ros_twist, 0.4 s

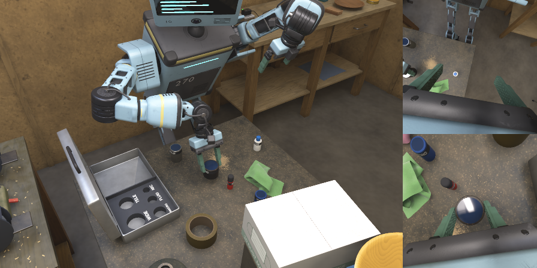R 541 -179 78, 36 -1 -93, -1 -100 0, 57. L 464 133 364, -42 -1 -91, -1 100 -1, 110. Base. Camera 1238 -627 930, -66 39 -65, 51 86 0

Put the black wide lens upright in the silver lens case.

right_twist: {linear: {x: 0.017, y: -0.137, z: 0.078}, angular: {x: 0.00, y: 0.00, z: -0.16}}
right_gripper: {position: 0.052}
left_twist: {linear: {x: 0.000, y: 0.000, z: 0.000}, angular: {x: 0.00, y: 0.00, z: 0.00}}
left_gripper: {position: 0.110}
cmd_vel: {linear: {x: 0.000, y: 0.000}, angular: {z: 0.000}}
